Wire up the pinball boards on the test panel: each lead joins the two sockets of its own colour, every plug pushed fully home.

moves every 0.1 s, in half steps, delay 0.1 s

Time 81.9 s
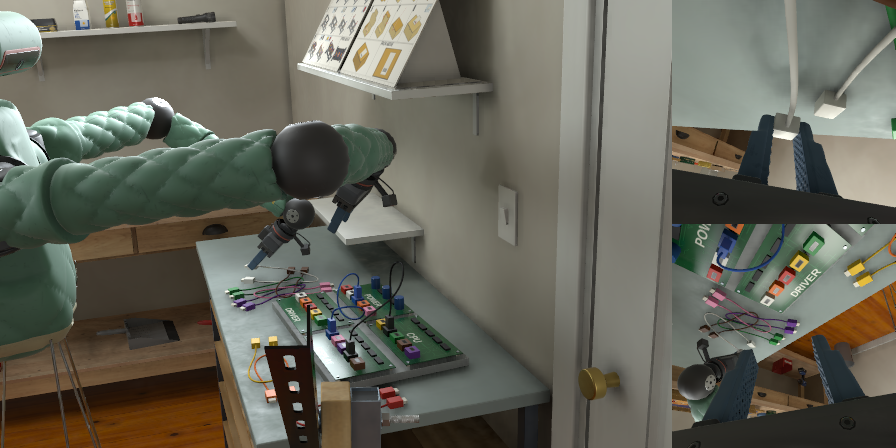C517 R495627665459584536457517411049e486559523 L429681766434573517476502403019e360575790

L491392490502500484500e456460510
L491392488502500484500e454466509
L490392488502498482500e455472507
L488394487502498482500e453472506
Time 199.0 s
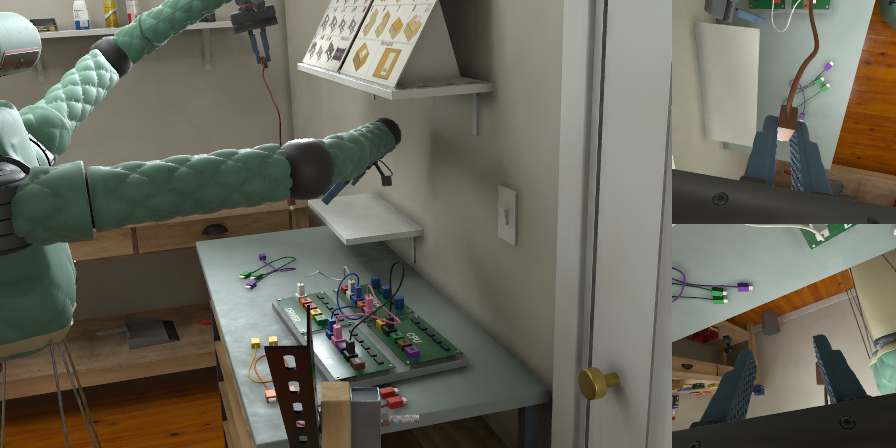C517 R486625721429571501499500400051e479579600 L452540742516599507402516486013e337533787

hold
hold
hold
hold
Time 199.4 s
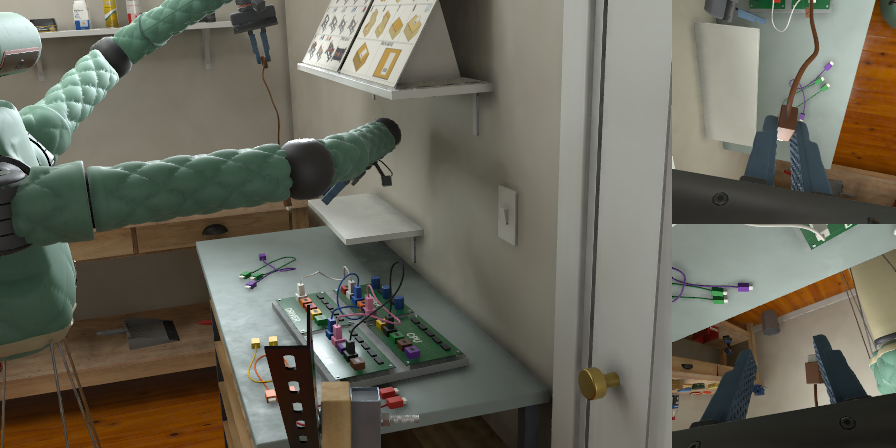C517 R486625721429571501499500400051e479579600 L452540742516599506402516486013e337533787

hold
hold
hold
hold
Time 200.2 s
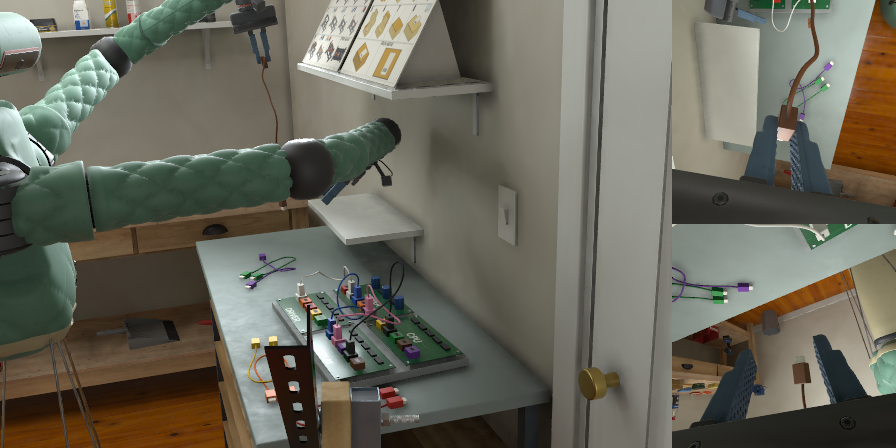C517 R486625721429571501499500400051e479579600 L452540742516599506402516486013e337533787

hold
hold
hold
hold
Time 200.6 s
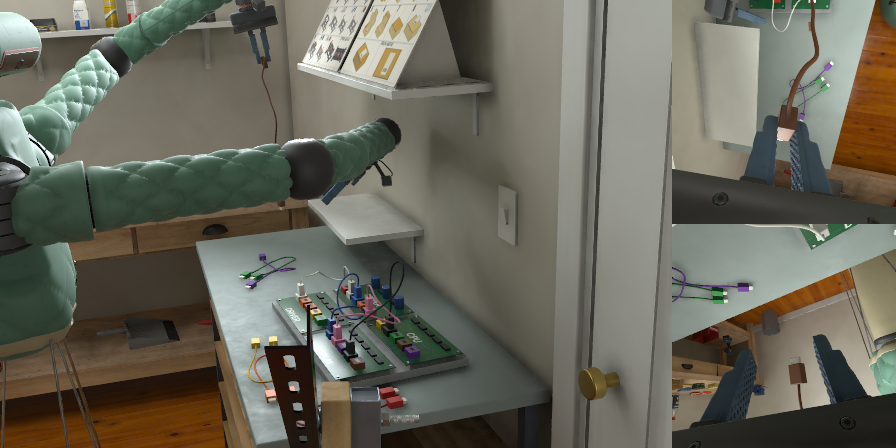C517 R486625721429571501499500400051e479579600 L452540742516599507402516486013e337533787

hold
hold
hold
hold
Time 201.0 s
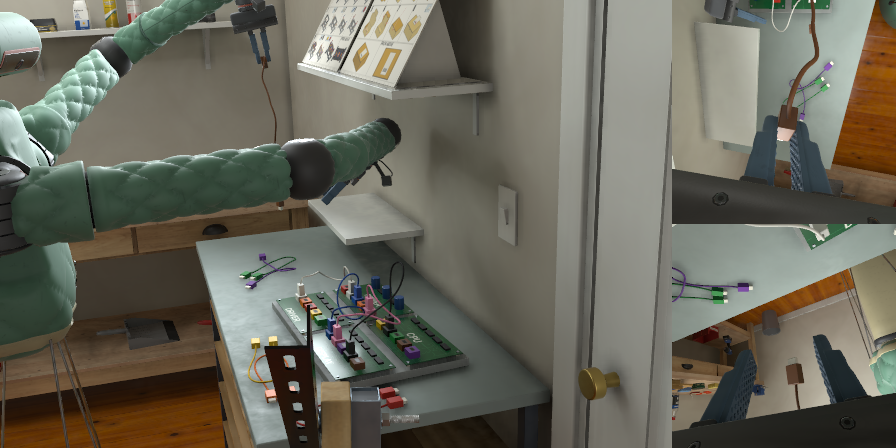C517 R486625721429571501499500400051e479579600 L452540742516599506402516486013e337533787

hold
hold
hold
hold
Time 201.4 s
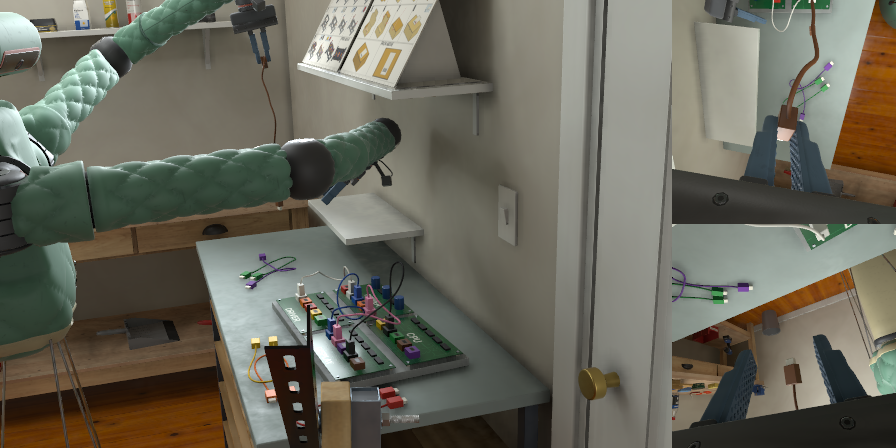C517 R486625721429571501499500400051e479579600 L452540742516599506402516486013e337533787

hold
hold
hold
hold
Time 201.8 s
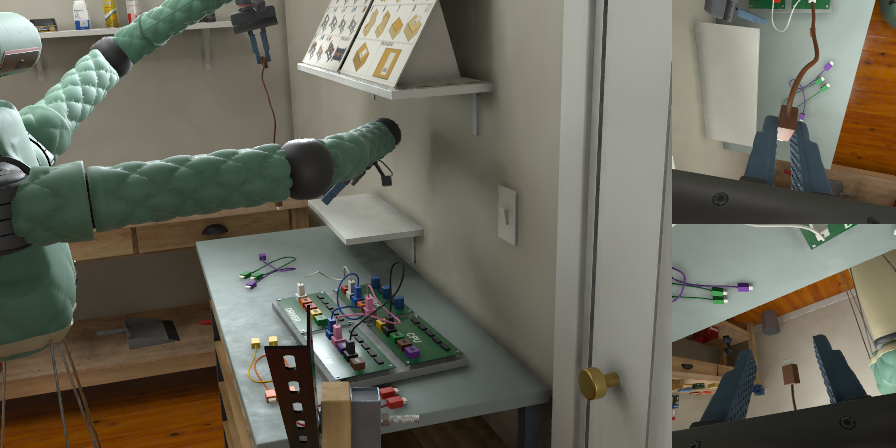C517 R486625721429571501499500400051e479579600 L452540742516599506402516486013e337533787

hold
hold
hold
hold
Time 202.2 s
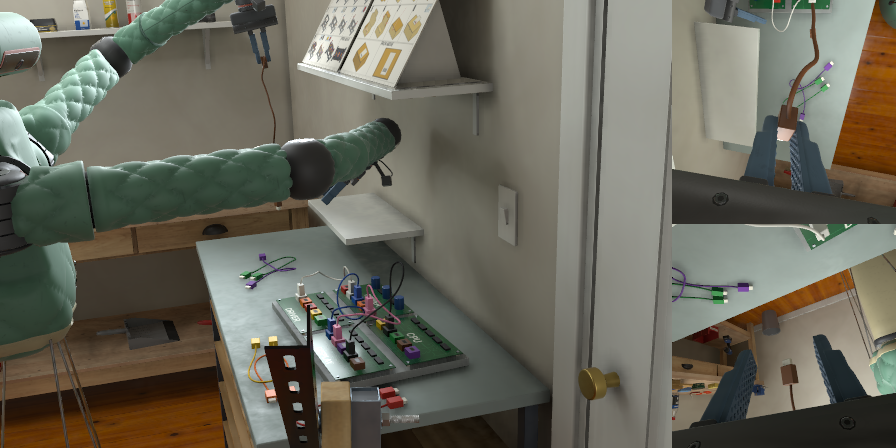C517 R486625721429571501499500400051e479579600 L452540742516599506402516486013e337533787

hold
hold
hold
hold
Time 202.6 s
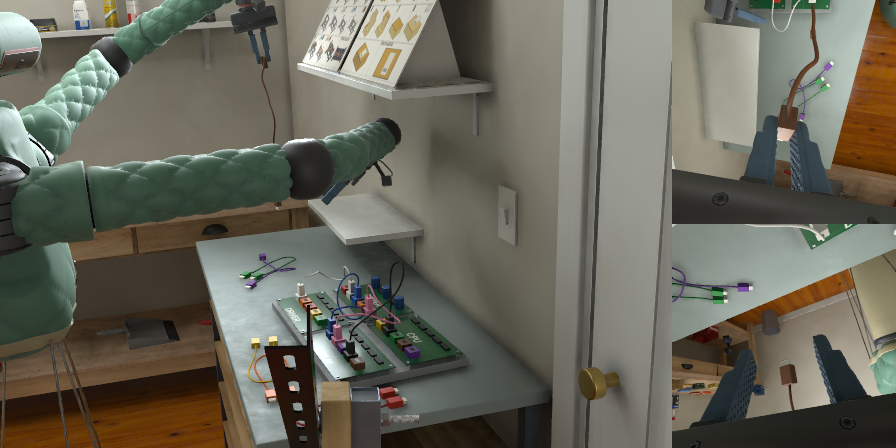C517 R486625721429571501499500400051e479579600 L452540742516599506402516486013e337533787

hold
hold
hold
R485498499500498500500
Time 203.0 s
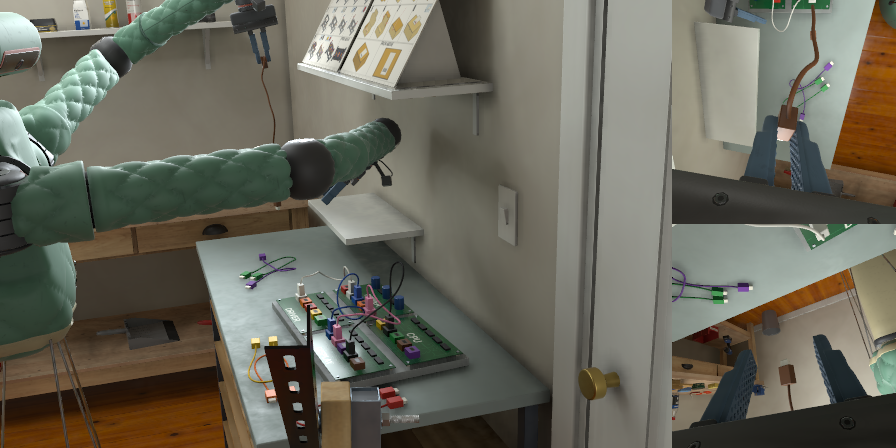C517 R486625721429571501499500400051e479579600 L452540742516599506402516486013e337533787

R469498504500494500500
R450498510500490500500
R436500511500488500500
R429500513500486500500
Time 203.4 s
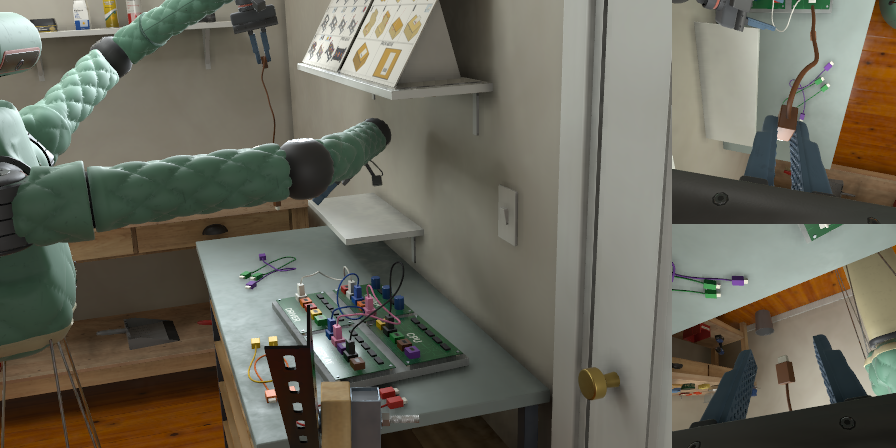C517 R476626723429571496505500400051e478579603 L452540742516599506402516486013e337533787

R429500513500484500500
R445500510500488500500 L499496496
R464498504500494500500
R484496498
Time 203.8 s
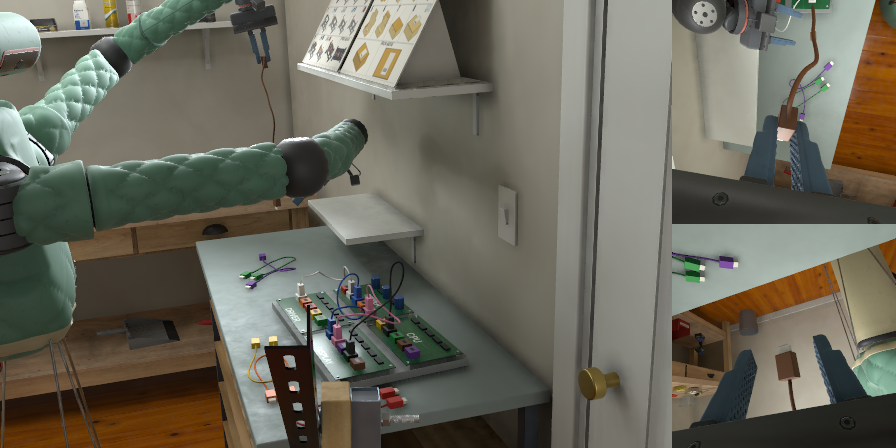C517 R464626726430571490514499401051e477579606 L452540742516599506402516486013e338533787

R495496496502498501500
hold
hold
hold
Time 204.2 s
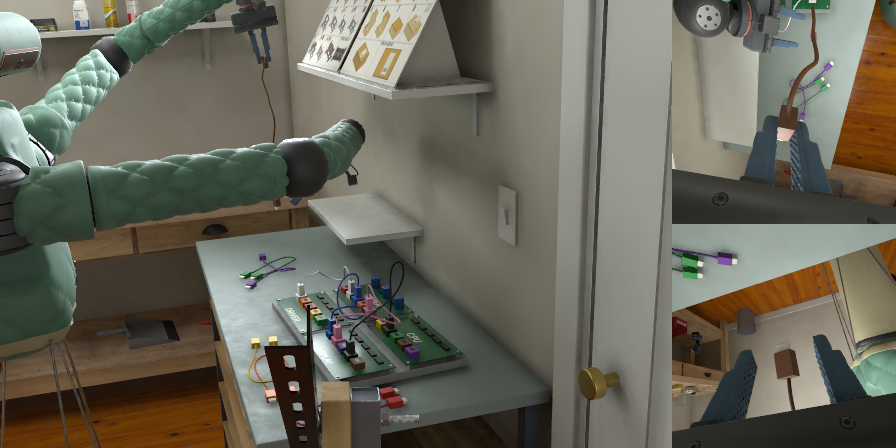C517 R464626726430571489515500401051e477579607 L452540742516599507402516486013e337533787

hold
R497496497
R497496497
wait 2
R486498497500504500500
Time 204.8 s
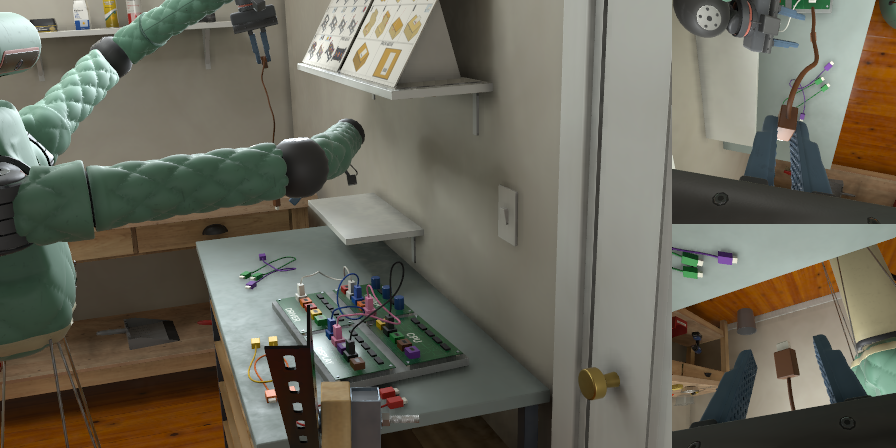C517 R464626726430571489515500401051e477579607 L452540742516599507402516486013e337533787

R474498495500508500493e497502508 Le511504500
R464498493501508498500e500504500
R458498493501508498491e500508500
R462498495
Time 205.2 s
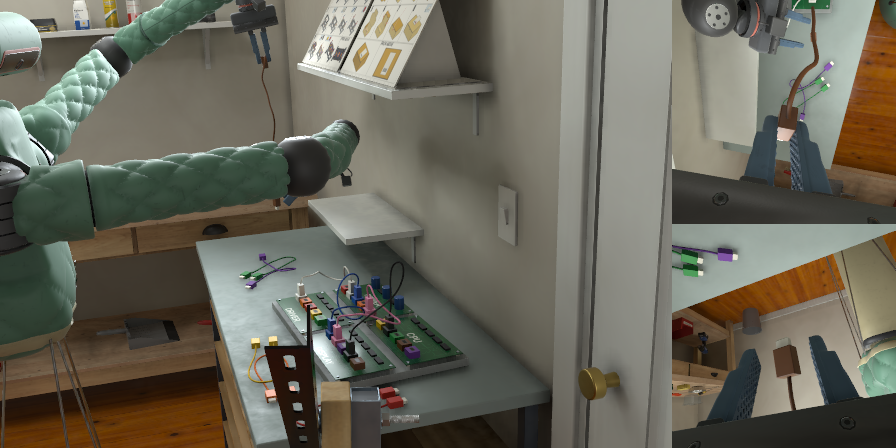C517 R458627726430571493510500401041e478578603 L452540742516599506402516486013e337532787

R476498496500502500495
R486498497
hold
R497496497
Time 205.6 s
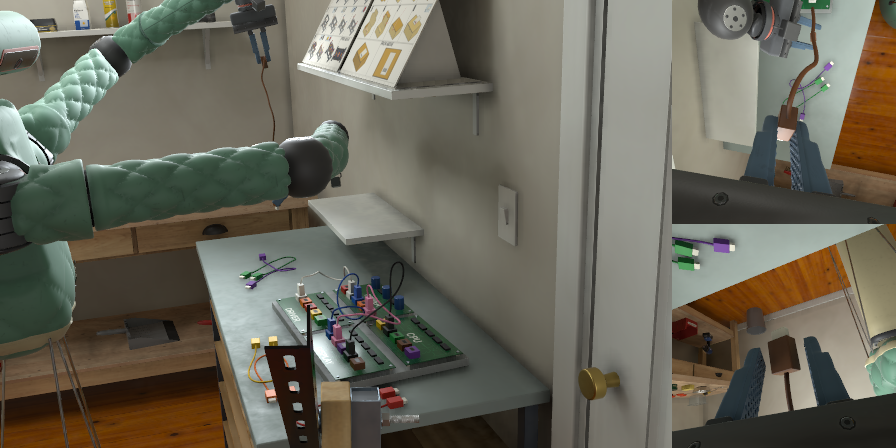C517 R453627726430571494508500400036e479578602 L452540742516599506402516486013e337533787

R498496495500500500465
hold
R499496497
R499496497
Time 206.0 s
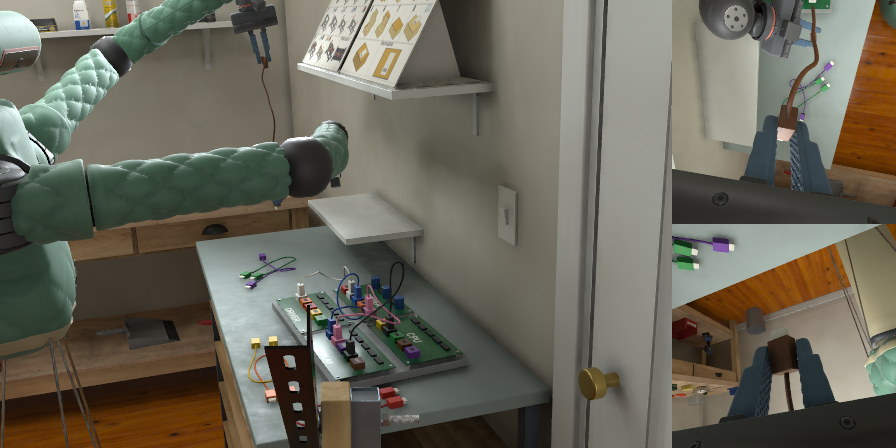C517 R453627726430571494508500400023e479578602 L452540742516599507402516486013e337532787

hold
R502498490505496498500 L500504494
R503498480510492495500 L502512488498500499500
R508498465515486493500 L507526481494498500500
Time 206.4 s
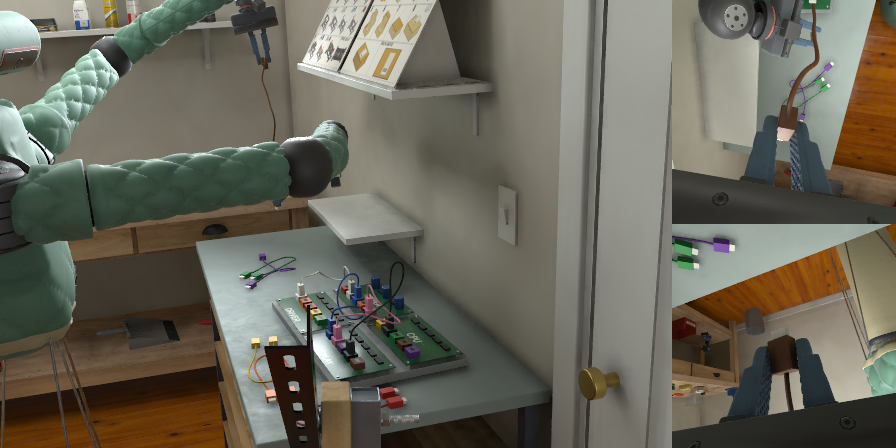C517 R454627725431572494510502401023e479578601 L452541742516599506402517486013e337533787

R513500453521478488500 L511538474492498499500
R514500450524476487500 L517550470492500499500
R512500449524476487500 L518558468492500499500
R515500448524474487500 L518560468491498497500e516524504
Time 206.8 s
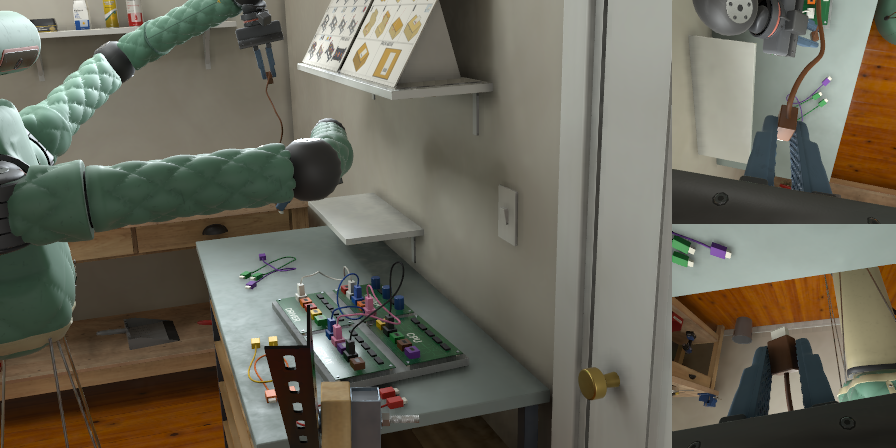C517 R457628714439579496529518406022e484577588 L456553736516599500402516484013e340538788

R515500448522472487500 L518560468491498497500e516524504
R515500448522472487500 L517560466490498498500e520524503
R514500450520472486500 L517560466488500498500
R515500448520472486500 L519562466488500498500
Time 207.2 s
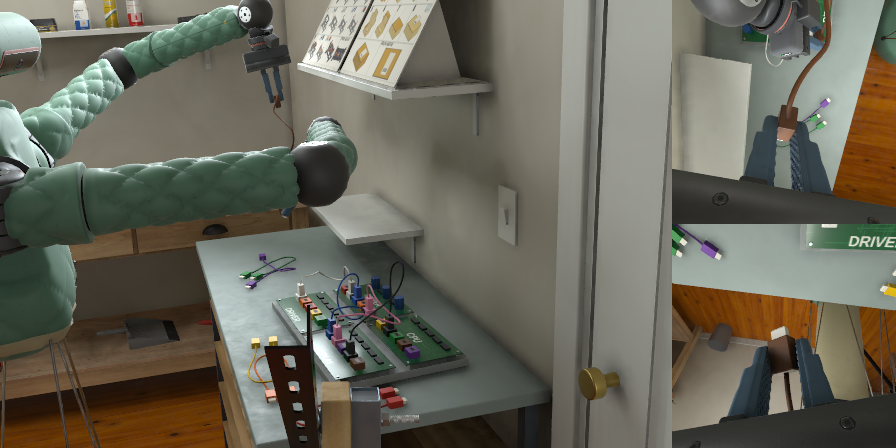C517 R461629703449586498551528419022e487576577 L460567729518598492403516482013e341542789

R516500449521472484500 L519562466490498498500
R516500449518470485500 L519562464490498498500
R515500448518470485500 L519560466491498497500e525524501
R515500448518470485500 L518562468491498497500e525526501
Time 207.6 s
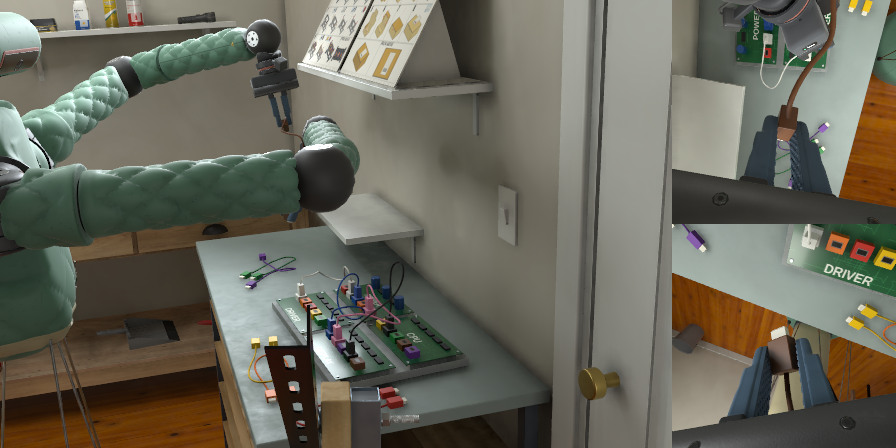C517 R464629692459591501570532437022e489576564 L465582723519597485403516479013e345548790

R515498446516470485500 L517560466490500498500e530524498
R515500448514470484500 L517562466490500498500
R514500450514470484500e502496458 L519558466490498498500
R516500449512468483500 L518562468490498498500
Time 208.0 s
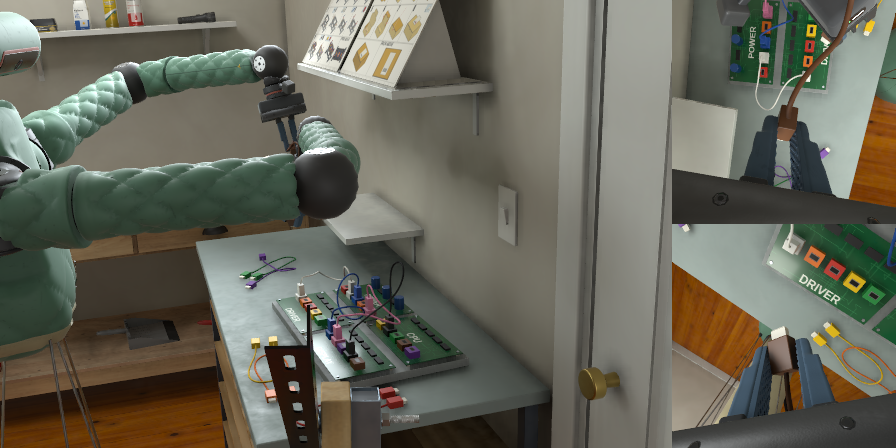C517 R467630682469595503585530456022e490575555 L469594716520596479404515478013e348551790

R517498447512468483500 L518562468490500498500e533528497
R514498450510468484500 L518558468490500498500
R515500448510468484500 L519562466490498498500
R515500448508468484500 L519560464490498498500
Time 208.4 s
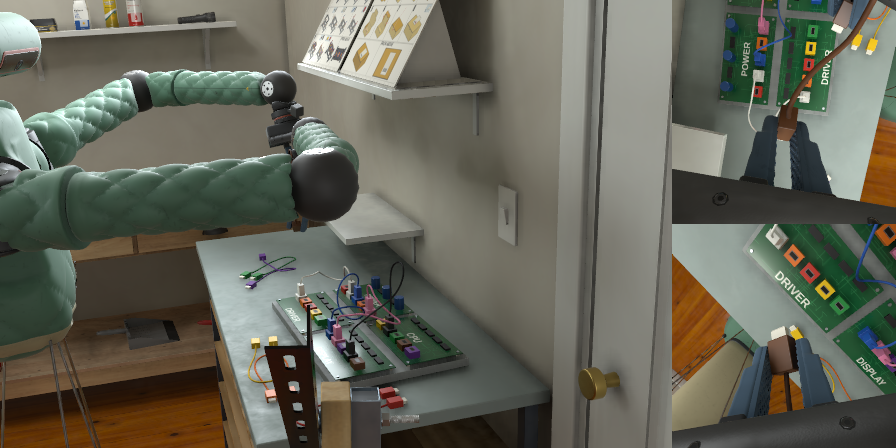C517 R472630670481598506597520484022e490573540 L474610709521593471404514476013e354559790

R517498447509466482500 L520558463490498498500
R516498449509468482500 L522548461490498498500e542522490
R513498452506470483500 L525536460490500498500e545522488
R506498470503482491500 L516516472494500498500e536516489
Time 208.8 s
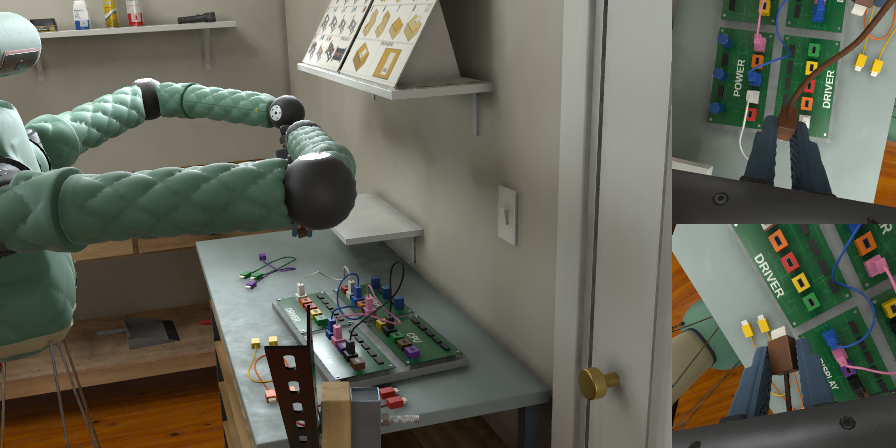C517 R475631659493599508599507509022e489572528 L479621701522591464404512474013e360563789

hold
R497498497
R496496499500500500500
hold
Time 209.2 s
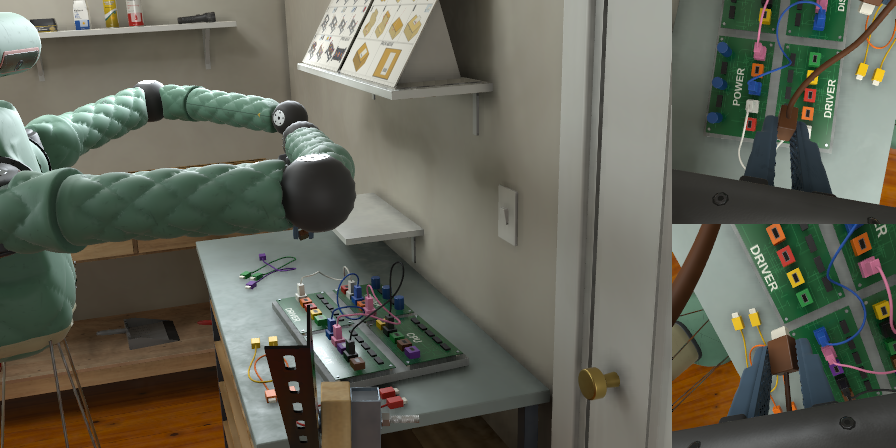C517 R476631658494599509599505512022e489572527 L480622700522590463404513474013e361564789

R501498492501498498500 L502498490
R508498473503486492500 L517504470496500499500
R514498456504474484500 L534508448492500499500
R516498449504468482500 L540508436492498499500
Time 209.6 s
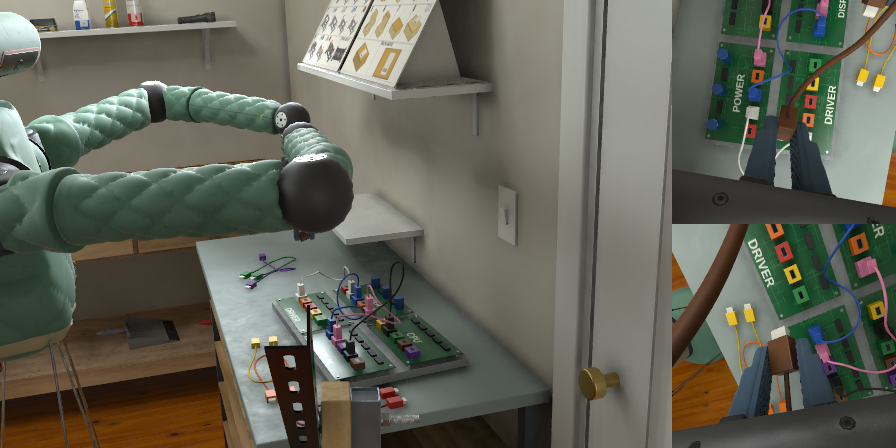C517 R477631655497600509598501519022e488572525 L483623696523589461404513473013e364564788

R517498447502466482500 L541506434490498498500e568512471
R515498448500466481500 L541504434490498498500
R512496449500468481500 L539502438490498498500
R514496450501468479500 L540504436490498498500
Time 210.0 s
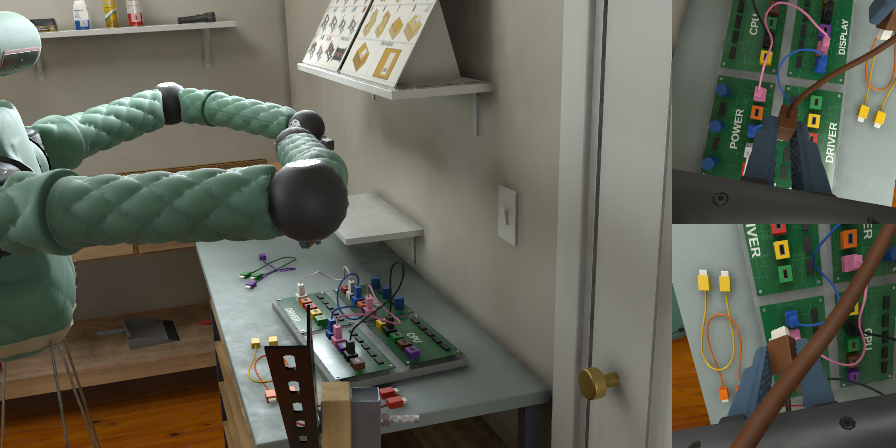C517 R481631642510599512588486546022e485571510 L493625680523586454405510471013e379567781

R514496450501468479500 L542504436490500498500
R515496448500466481500 L543506439490498498500e564520464
R515496448499466478500 L543508439490496498500e560518464
R513494447500464477500 L545508440490496498500e564524459
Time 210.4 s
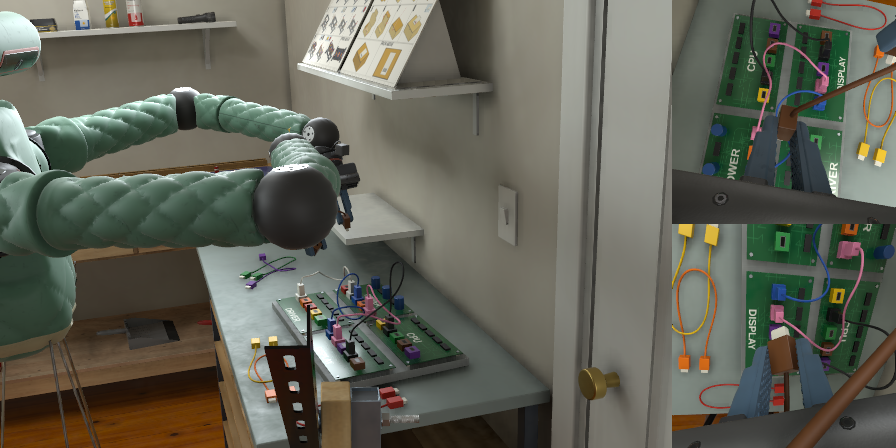C517 R485632633519598512575478563022e482571502 L501626668523582448405509471013e388569776

R511492446502464475500e472500435 L548508443492496499500e564526457
R509490446502464475500e470500430 L551510448492496497500e557528459
R506486447503462474500e467504426 L552510451492494497500e555528458
R503486450504460472500e463508425 L554512456493492495500e555528460
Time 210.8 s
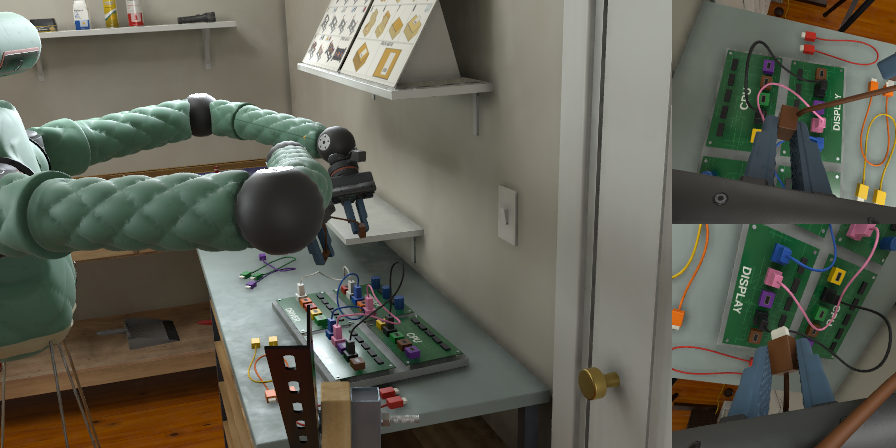C517 R490633622528595510556475579022e478569492 L509627652522577440404505472013e400573768

R499484451505458470500 L557514459494492494500e549528458
R496486452505454468500 L556524467495490492500
R491488454506452466500 L557534478495488492500
R488500464502452465500 L543546481495490492500
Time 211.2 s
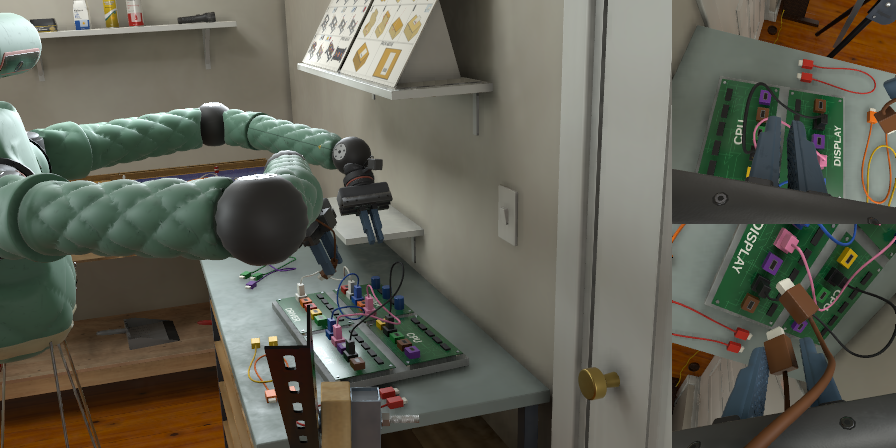C517 R493634612538591513532474591019e473569482 L519631641523573435405503470000e409578760

R501520479495464473500 L518544474493496495500
R505520493497480484500 L508530490
L502508501
R499498504501498498500 L498498506499498497500
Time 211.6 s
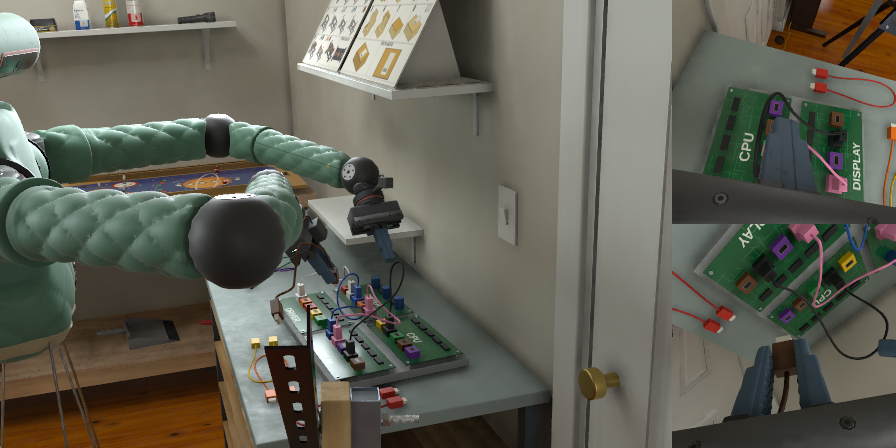C517 R493636607549585520509472596019e467572471 L523639636525570433405503468000e413586756

R497498503
hold
L496496499500500500500
L496496499
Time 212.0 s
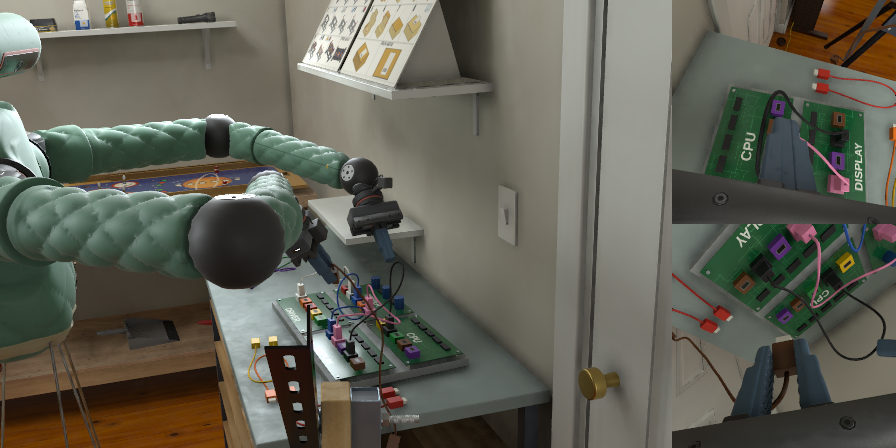C517 R493636607549585521508472596019e466572471 L523639637526569433406504467000e413586756

L497496501
hold
hold
hold
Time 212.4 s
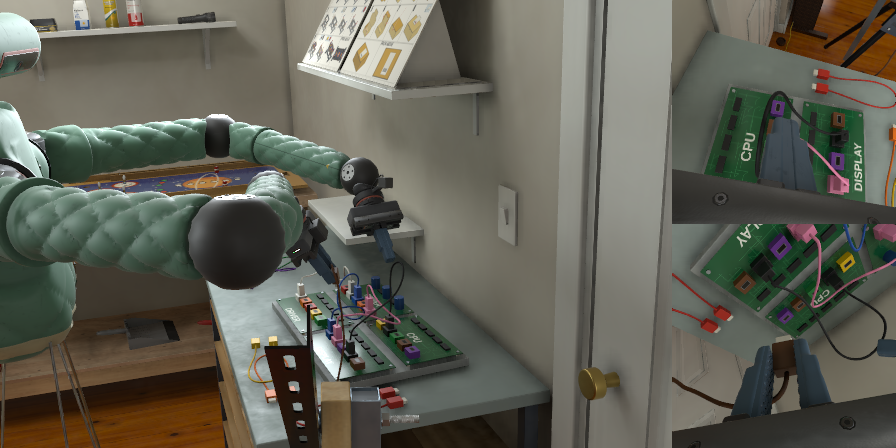C517 R493636607549585521508472596019e466572471 L523639637526569433406504467000e413586756

hold
hold
hold
hold
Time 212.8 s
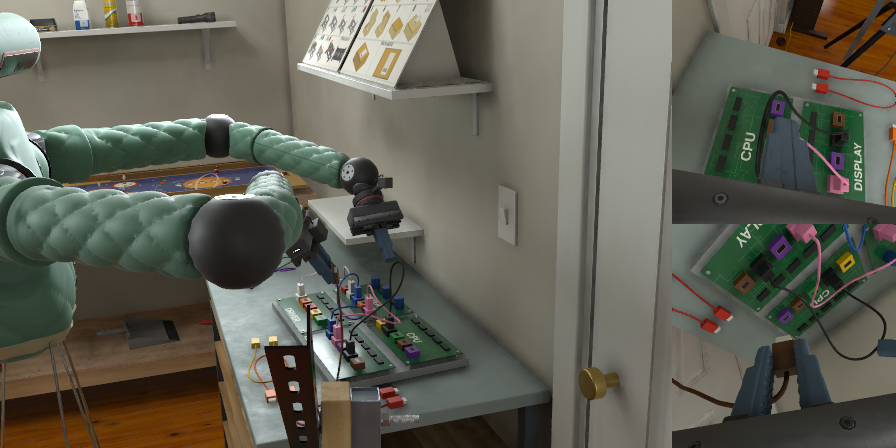C517 R493636607549585521508472596019e466572471 L523639637526569433406504467000e413586757

R499492485 L492488504499496504500
R504488465 L487476508497492508500
R508480443499498497500 L479456512495486515500
R511474429 L474446514494480521500
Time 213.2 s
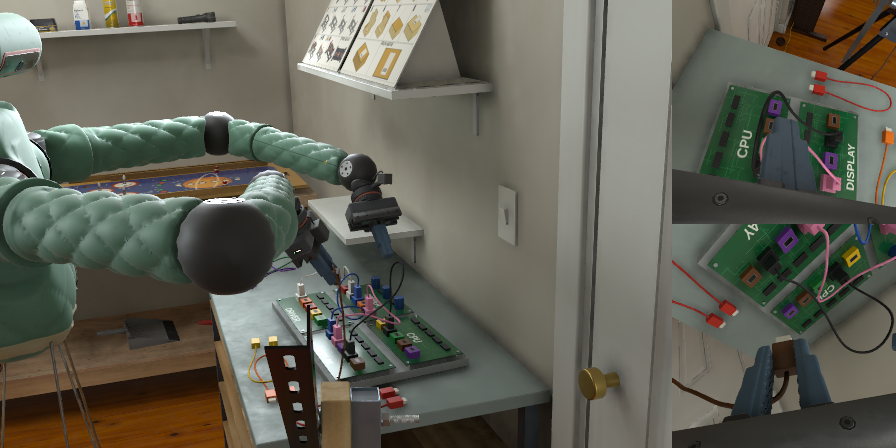C517 R495635600549585521508472596019e461572463 L521635638526569433408497461000e411583758

R510472425 L472448513493476525500
R511472429499498497500e447498441 L475464510493474525510
R514472431 L481478510493474525507
R514472431 L484488509492476527507
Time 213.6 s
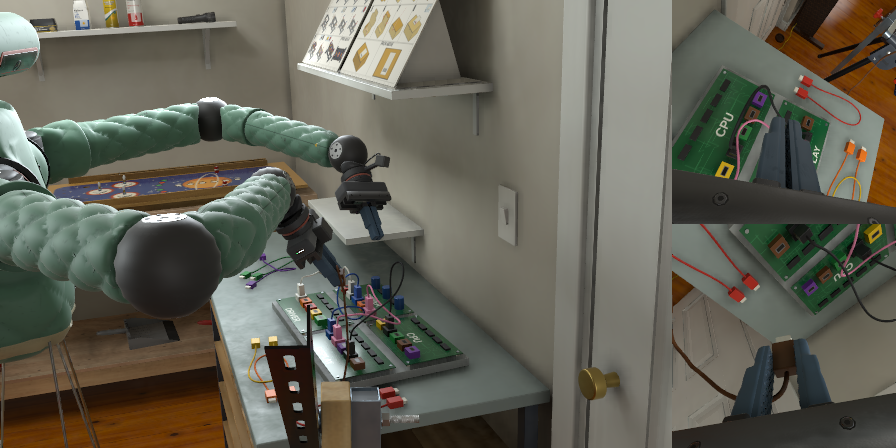C517 R497629585550584521506472596019e450572451 L516626640526571434418480447010e408575761

R514472433498500499500 L485496507492476527500
R512472436499498497500 L485496505493474525503
R510468442 L484494503493474525500
R507462451499500497500 L482494502495476526503
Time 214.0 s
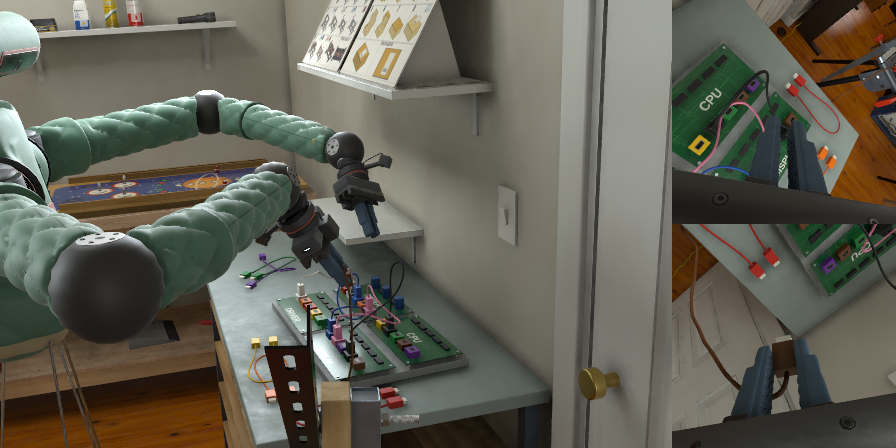C517 R501623569551583521504473596019e434574437 L513626641524572435438460433008e406569762

R507446458 L482494504495474526500e505476491
R505434468499498497500e478488486 L483492505493474525500
R504420476e488482493 L483494505493474525500
R502412482 L485494505494474523505
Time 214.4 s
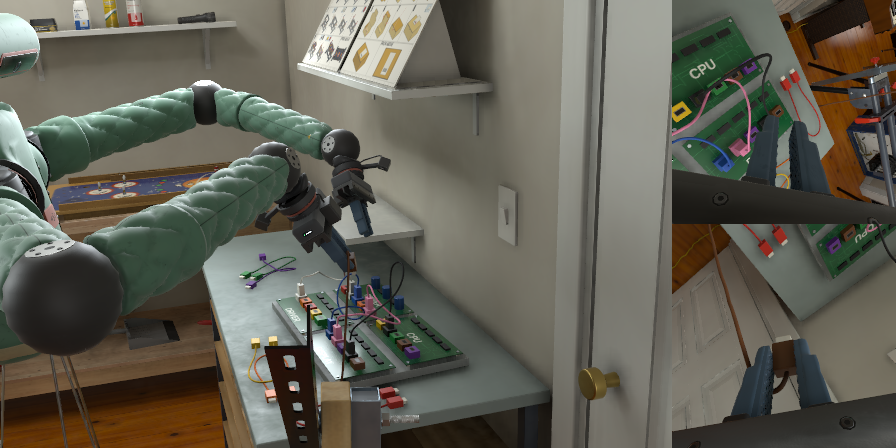C517 R502612561552583521503473596019e427574433 L510625642522574436458448426011e406564762

R501410492498498499500 L485496505496474524500
R499410504497498497500 L483496505495474526500
R496408516 L482494504493474525500
R496410524499500497500 L483494505494474523505
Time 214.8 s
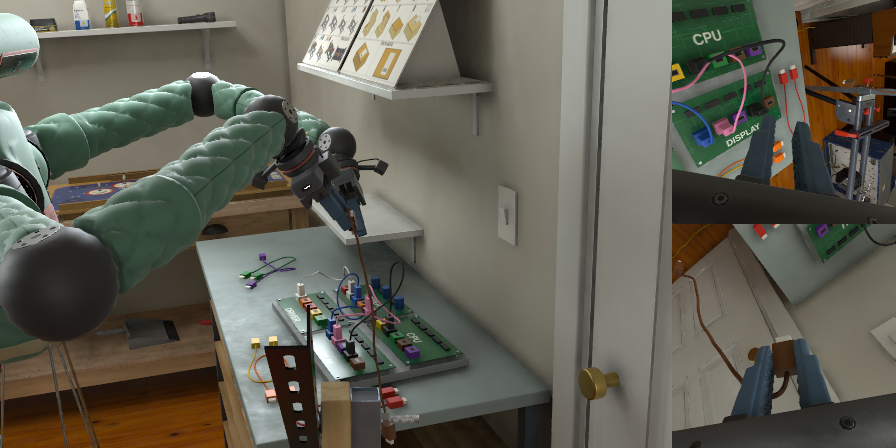C517 R503593560553582521502474597019e427570433 L508625643521575437485439422016e404559762

R492416533 L483494505496472524500
R490426539499498497500e540458536 L483494505495472526503
R491440543 L483494505496474524500
R488448551499498497500 L482494504496474524500
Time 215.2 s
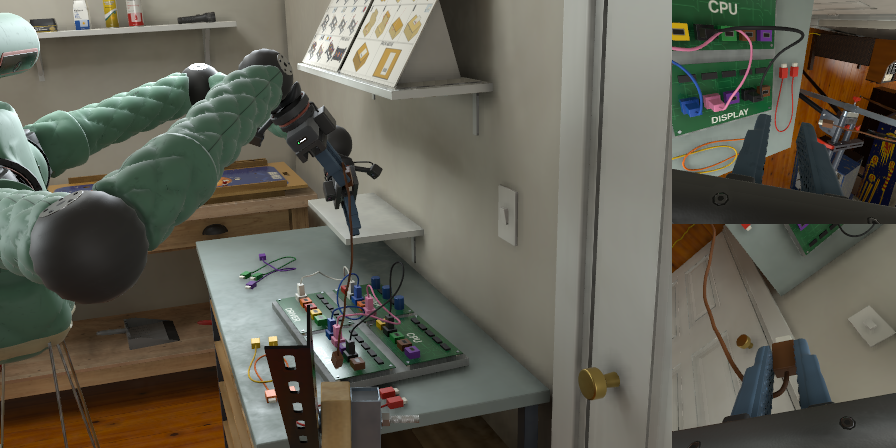C517 R502576567554582521501475597019e434562439 L505624643520576438513436425024e403553762

R486458557 L482494504496474524500
R485458565501498498500 L484494503496472524505
R482458572 L483494505496472524500
R481458576499498497500e553454566 L483494505496472524500
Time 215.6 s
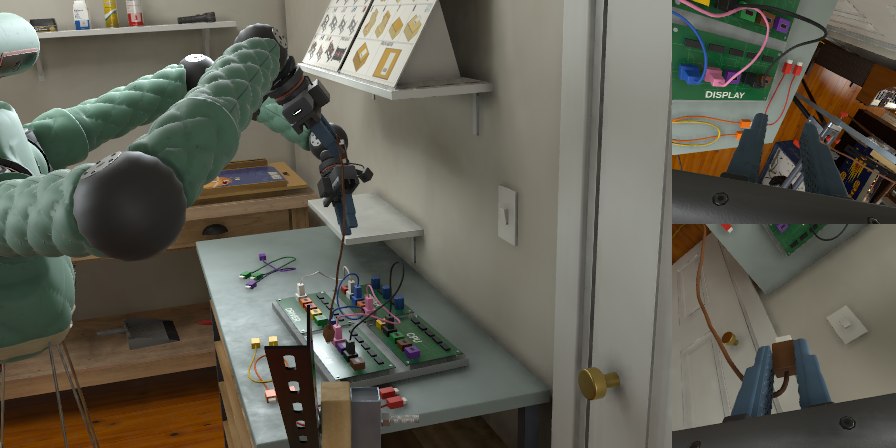C517 R499566582554581521499475597019e446552451 L501623644518578440543439434029e401546761

R482458579e550450569 L483494505496472524500
R480458578499498497500 L482492504496472524505
R479458575 L483494505496472524500
R481456576501498498500 L484494503496472522500
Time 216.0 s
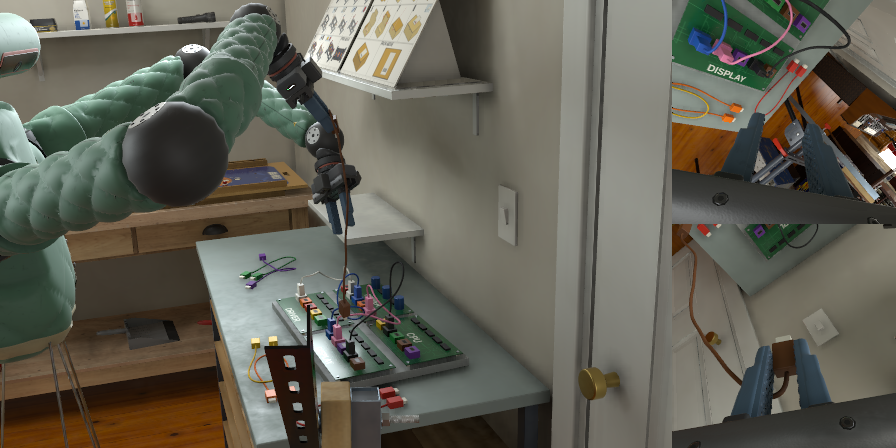C517 R496557599555581521498476597019e455541466 L498623645516579441567447448034e400539759

R483458570 L484496503496472522500e505478487
R485460565499500497500 L484492503496472522505
R486462557e524464562 L482494504496472522500
R485462552501498498500 L482494504496472524500
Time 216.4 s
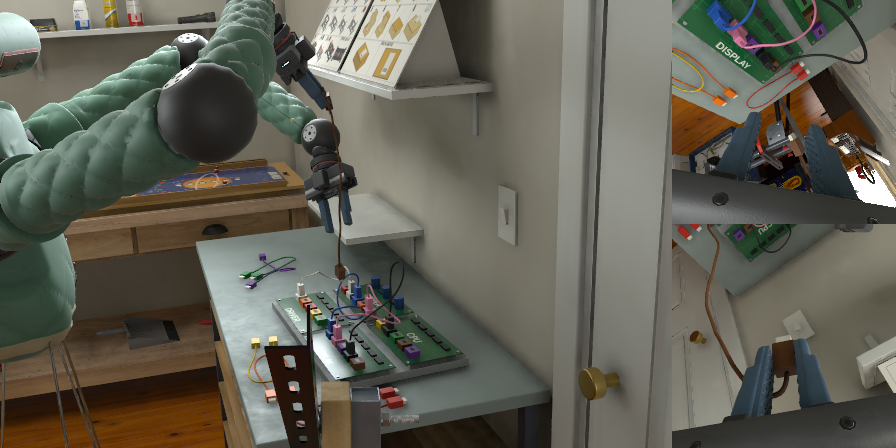C517 R494549613556580521497477597019e461532479 L495622645515580442585459466039e399532757

R486470544501498498500 L483494505498472525500
R489482536 L483494505498472523505
R491490531 L484494503496470522500
R492494523 L484496503496470522500
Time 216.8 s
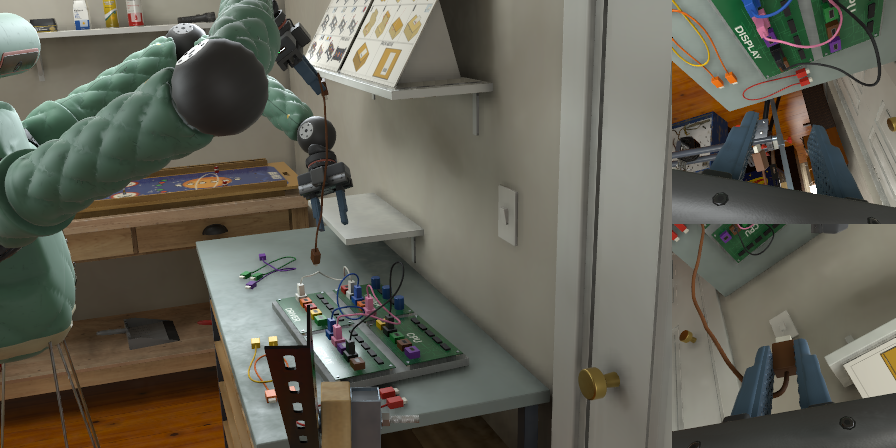C517 R492545622556580521496477597019e464527487 L492622646514581443596475487044e397525754

R492498516 L484494503498472523500
R494498511 L483494505498472523505
L483494505499472521500
R495496502498500499500 L484494503498474518500
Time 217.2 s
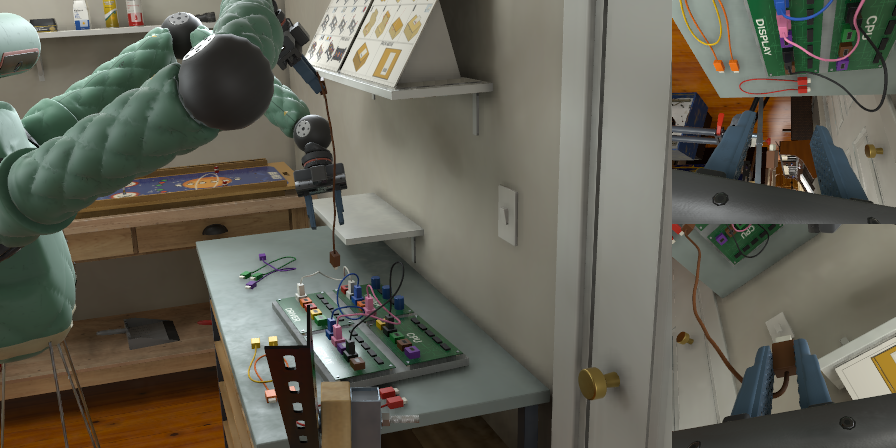C517 R492545624556580521496477597019e464527489 L490621647512582444599490507049e396520752

L489494502499480515500
L490496503498488510500
L493498502500494506500
hold
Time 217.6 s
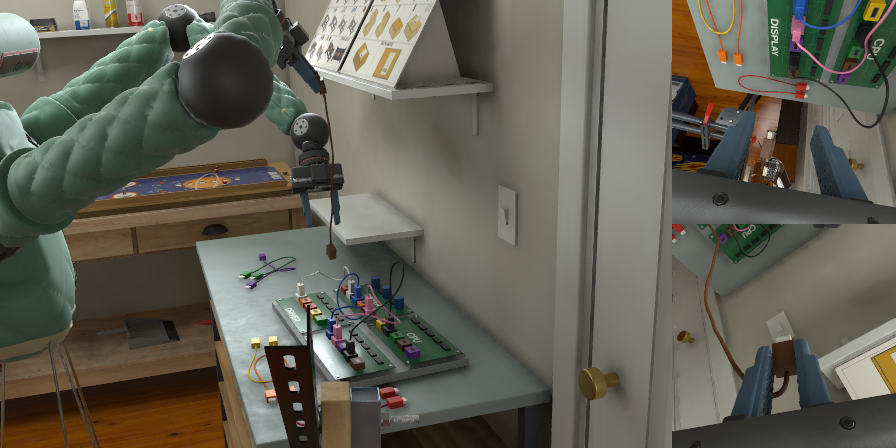C517 R491545624556580521496477597019e464526490 L488621647511583445598500520049e395515749

L497496501
hold
hold
hold
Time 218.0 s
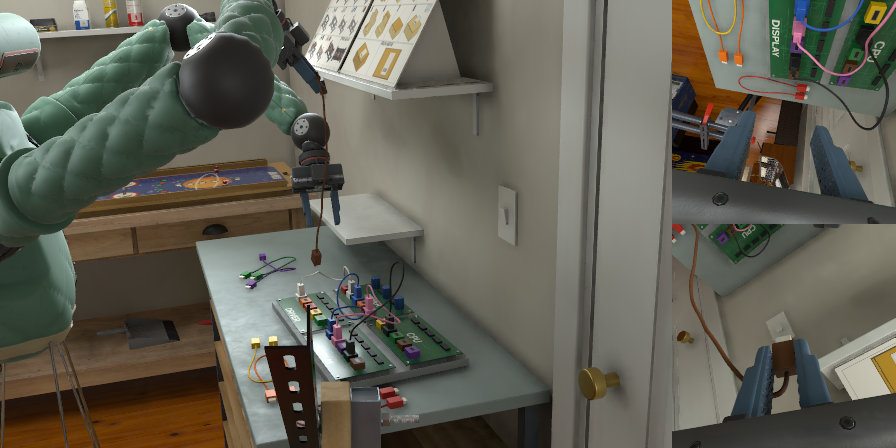C517 R491545624556580521496477597019e464526490 L488621647511583445598500520049e395515749

R495496502 L495498502
R496496505 L494498504
hold
hold
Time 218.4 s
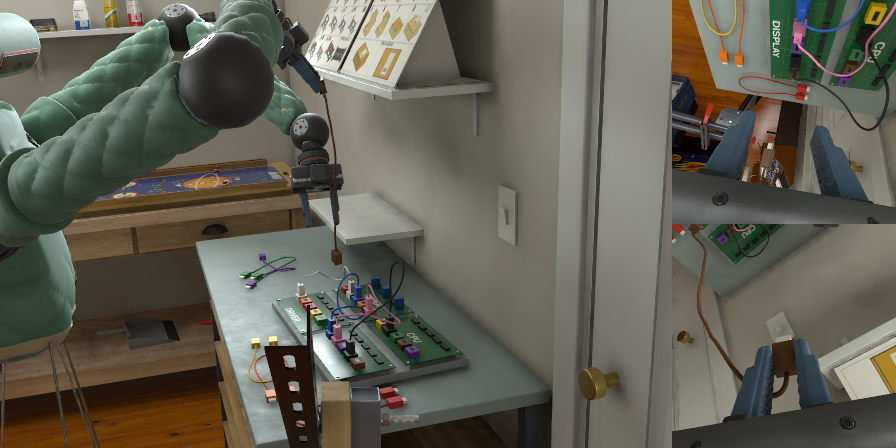C517 R491545624556580521496477597019e465526490 L488621648511583445598500520049e395515749

hold
hold
hold
hold
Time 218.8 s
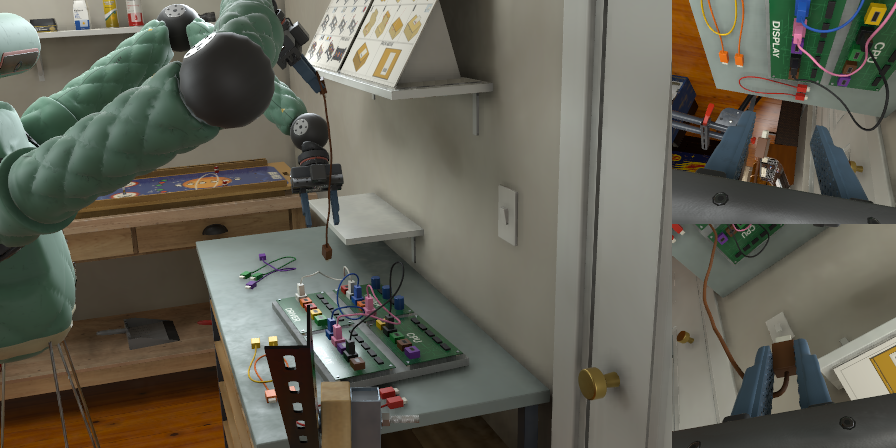C517 R491545624556580521496477597019e465526490 L488621648511583445598500520049e395515749

hold
hold
hold
hold
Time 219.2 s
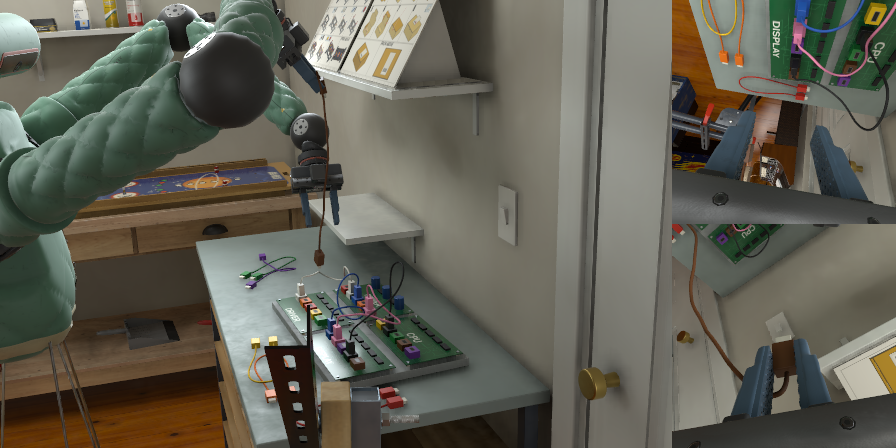C517 R491545624556580521496477597019e465526490 L488621648511583445598500520049e395515749

hold
hold
hold
hold
